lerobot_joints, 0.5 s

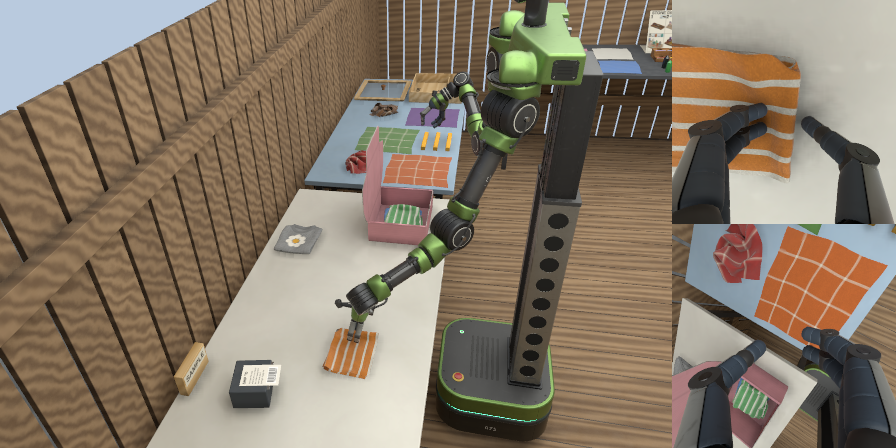R joints 68 12 108 60 -103 100, 380 -603 292, 37 -8 -92, -81 -51 -28, 40, tips 0 -29 146, 12 28 146, -12 28 147. L joints 42 22 52 36 -96 40, 497 481 20, 21 0 -98, 0 -100 0, 37, tips 0 28 145, 12 -27 146, -12 -26 146. Torso joints 757. Base. Camera 167 1668 1299, 24 -79 -56, -97 -25 -7
{"right_j1.pos": 68.4, "right_j2.pos": 11.8, "right_j3.pos": 108.3, "right_j4.pos": 60.5, "right_j5.pos": -102.7, "right_j6.pos": 99.8, "right_grip.pos": 31, "right_thumb_x.pos": 0.0, "right_thumb_y.pos": -28.9, "right_thumb_z.pos": 145.5, "right_index_x.pos": 11.5, "right_index_y.pos": 27.5, "right_index_z.pos": 146.4, "right_middle_x.pos": -11.5, "right_middle_y.pos": 27.9, "right_middle_z.pos": 146.7, "left_j1.pos": 41.9, "left_j2.pos": 22.2, "left_j3.pos": 52.3, "left_j4.pos": 36.0, "left_j5.pos": -95.6, "left_j6.pos": 40.4, "left_grip.pos": 30, "left_thumb_x.pos": 0.0, "left_thumb_y.pos": 28.1, "left_thumb_z.pos": 145.2, "left_index_x.pos": 11.5, "left_index_y.pos": -26.5, "left_index_z.pos": 146.4, "left_middle_x.pos": -11.5, "left_middle_y.pos": -26.0, "left_middle_z.pos": 145.6, "t1.pos": 757.0, "forward.pos": 0.0, "left.pos": 0.0, "turn_left.pos": 0.0}

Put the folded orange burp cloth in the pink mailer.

{"right_j1.pos": 68.3, "right_j2.pos": 11.9, "right_j3.pos": 108.3, "right_j4.pos": 60.4, "right_j5.pos": -102.7, "right_j6.pos": 99.9, "right_grip.pos": 31, "right_thumb_x.pos": 0.0, "right_thumb_y.pos": -29.1, "right_thumb_z.pos": 145.5, "right_index_x.pos": 11.5, "right_index_y.pos": 27.7, "right_index_z.pos": 146.4, "right_middle_x.pos": -11.5, "right_middle_y.pos": 28.1, "right_middle_z.pos": 146.7, "left_j1.pos": 42.3, "left_j2.pos": 23.0, "left_j3.pos": 50.4, "left_j4.pos": 36.1, "left_j5.pos": -95.2, "left_j6.pos": 39.4, "left_grip.pos": 20, "left_thumb_x.pos": 0.0, "left_thumb_y.pos": 22.1, "left_thumb_z.pos": 144.8, "left_index_x.pos": 11.5, "left_index_y.pos": -20.0, "left_index_z.pos": 146.0, "left_middle_x.pos": -11.5, "left_middle_y.pos": -21.7, "left_middle_z.pos": 146.4, "t1.pos": 756.6, "forward.pos": 0.0, "left.pos": 0.0, "turn_left.pos": 0.0}
